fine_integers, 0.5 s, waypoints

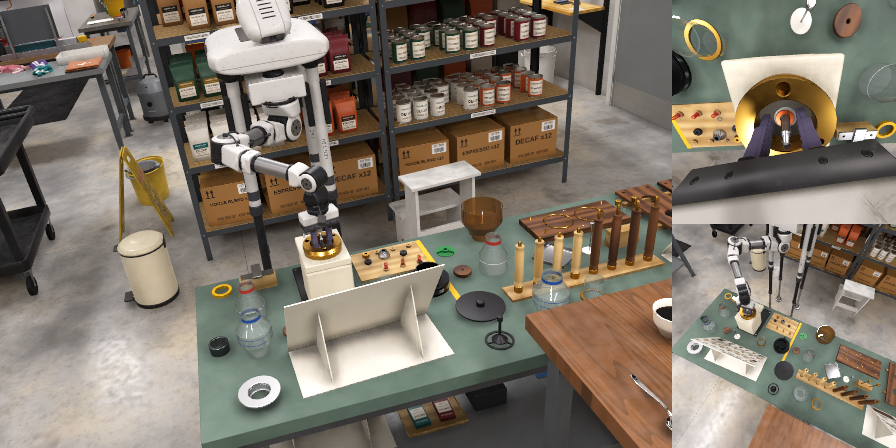R 796 2 196, -1 -1 -100, 17 -98 0, 33. Base. Camera 2341 -200 1117, -87 14 -48, 22 97 -12
79639,233,19605,31251,2740,-214,3254,0,0,0

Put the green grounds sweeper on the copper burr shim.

79626,242,22376,31268,2743,-219,3309,1,-1,-2
